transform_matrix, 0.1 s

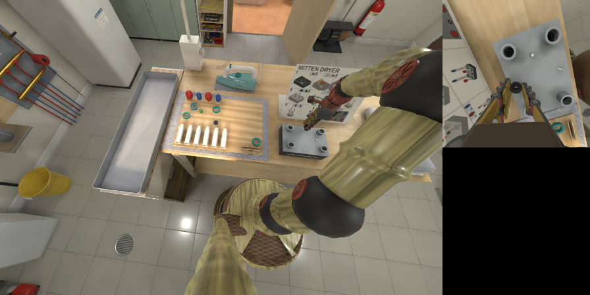R 478 -252 103, 0 0 -100, -93 36 0, 26. Base. Camera 34 192 795, 38 2 -92, 6 -100 0
matrix: -0.357 -0.934 0.000 0.478 -0.934 0.357 0.003 -0.252 -0.003 0.001 -1.000 0.103; gripper: 0.026
base: 0.000 0.000 0.000

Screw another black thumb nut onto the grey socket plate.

matrix: -0.190 -0.982 0.007 0.478 -0.982 0.190 0.005 -0.252 -0.006 -0.006 -1.000 0.104; gripper: 0.001
